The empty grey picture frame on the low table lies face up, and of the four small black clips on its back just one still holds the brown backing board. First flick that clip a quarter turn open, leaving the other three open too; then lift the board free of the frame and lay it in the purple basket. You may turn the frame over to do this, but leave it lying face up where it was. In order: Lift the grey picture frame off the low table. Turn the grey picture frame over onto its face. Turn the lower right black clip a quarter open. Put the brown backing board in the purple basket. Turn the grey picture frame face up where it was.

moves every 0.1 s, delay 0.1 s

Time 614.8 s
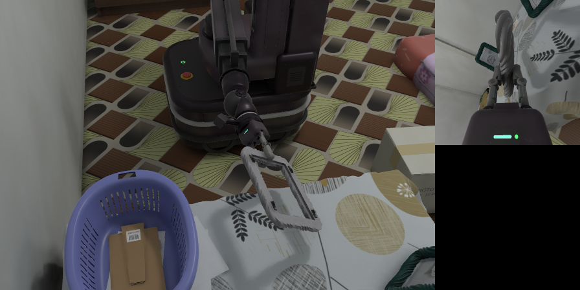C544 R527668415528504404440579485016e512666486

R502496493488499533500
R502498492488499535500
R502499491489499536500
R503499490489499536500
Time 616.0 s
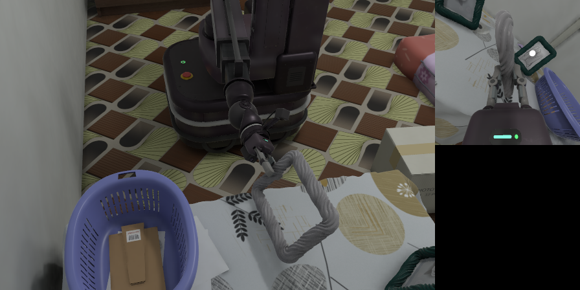C544 R530668403530504405433429477016e515666475

R502510498495500537500
R502512500497499536500
R502514501498498536500
R502515503501498530500
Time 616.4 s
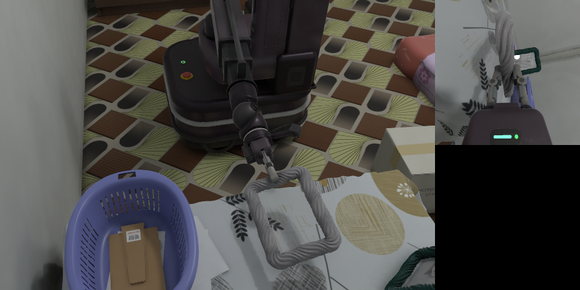C544 R531673402526514404482403481016e517666474

R502516504506500517500
R501514503508501508510
R499511501507501504507
R499509500506500502510
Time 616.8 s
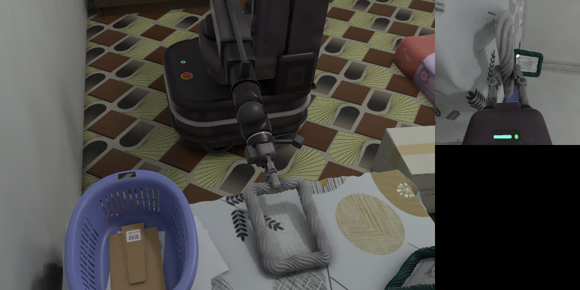C544 R532680404522527406506404473021e519667474

R500510500506500501500
R500510500506500501507
R500510500506500501500
R499509505505500501500
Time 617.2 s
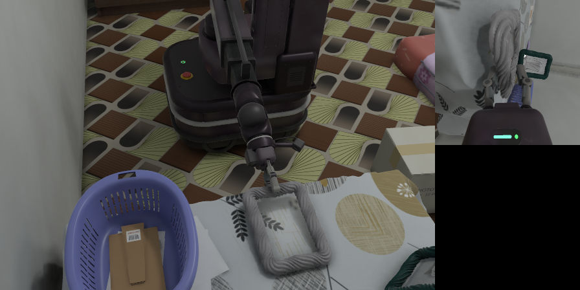C544 R532684404521536409508407465031e520666473

R497505513503500501500
R495502519
R495501521
R495500521
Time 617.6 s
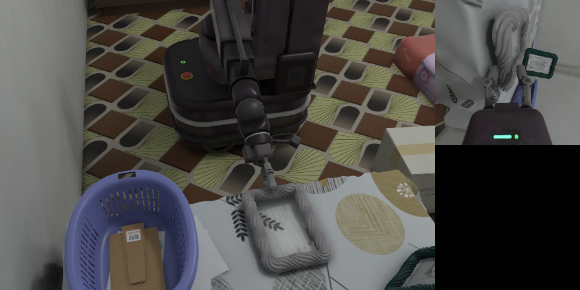C544 R530686410520540411509408461031e519666477

R495500519
R497496510498500499539
R500489498493500498500
R502487494492500498500
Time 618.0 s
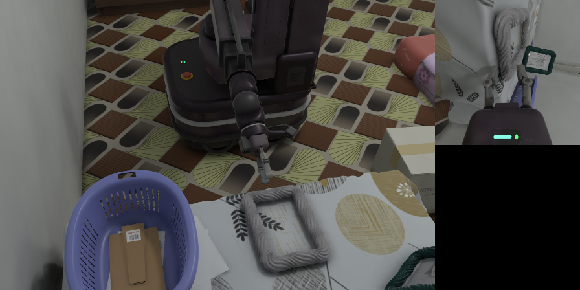C544 R529685416521537410508407464033e517666485

R501493496
R500498499
hold
hold
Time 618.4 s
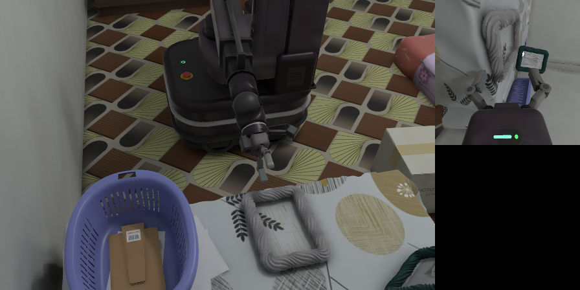C544 R529682414521532408507405469070e517666484

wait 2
R500498500
R500492500e500493500
R500485500e500485500
R500478500e500481501
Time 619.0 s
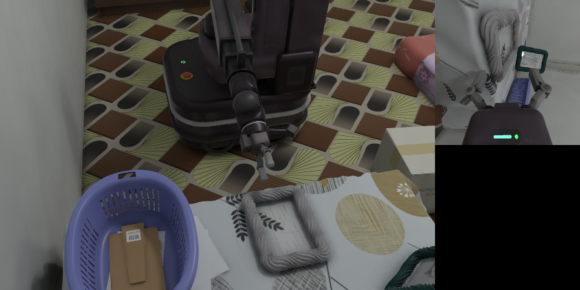C544 R529681414521532408507405469070e517665484

R500472500e500478501
R500472500e500478501
R500474500e500479501
R500475500e500479501
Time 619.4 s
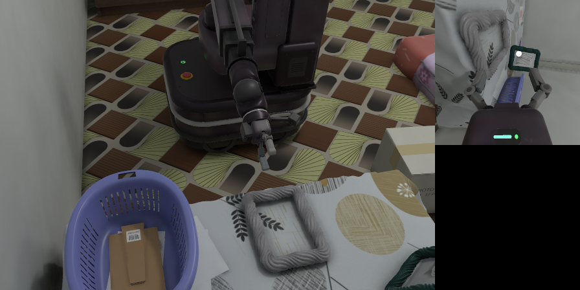C544 R529670414521530407507405471070e517656484

R500476500e500479500
R500476500e500479500
R500479500e500479500
R499487500e500484499
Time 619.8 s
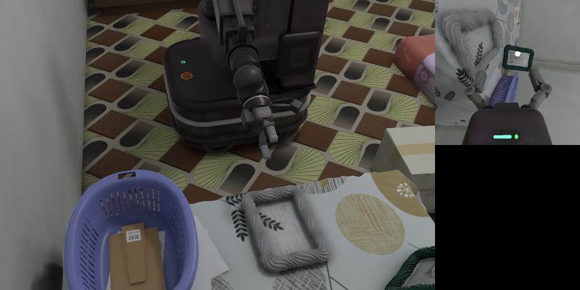C544 R529660414521530407507405470070e517646484

R499495500
R500500500
hold
hold
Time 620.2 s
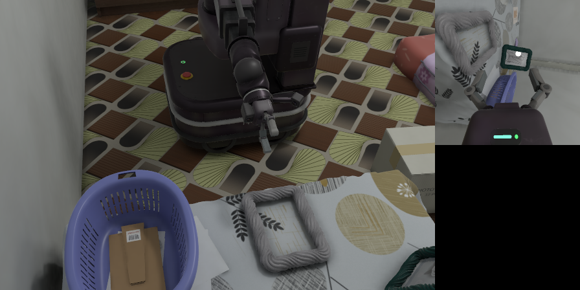C544 R529657414521532408507405469070e517642484

hold
hold
hold
hold
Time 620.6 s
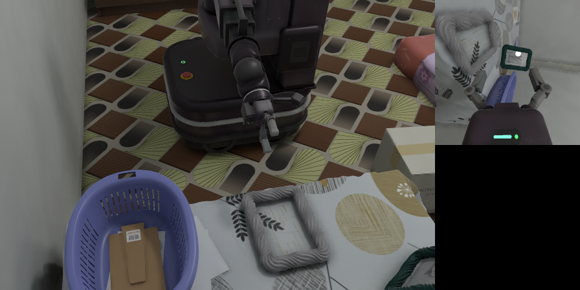C544 R529657414521532408507405469070e517642484

hold
hold
hold
hold
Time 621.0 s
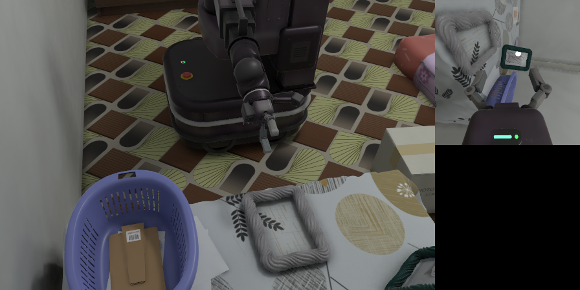C544 R529657414521532408507405469070e517642484

done
